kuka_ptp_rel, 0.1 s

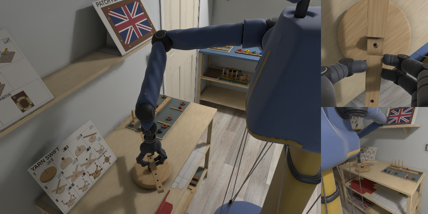R joints 86 -1 -117 94 -66 -7 -26, 611 179 121, 1 -4 -100, -85 -52 1, 24, tips 0 -24 158, 15 22 160, -15 22 160. Torso joints 940. Base. Camera 282 994 1112, 25 -78 -58, -96 -28 -4

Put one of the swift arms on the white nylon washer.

PTP_REL {A1 -0.11, A2 -0.02, A3 -0.07, A4 -0.14, A5 0.07, A6 -0.05, A7 -0.11}
GRIP(9.4)
SET_thumb({thumb_x 0.0, thumb_y -1.0, thumb_z 0.4})
SET_index({index_x 0.0, index_y -1.2, index_z -1.2})
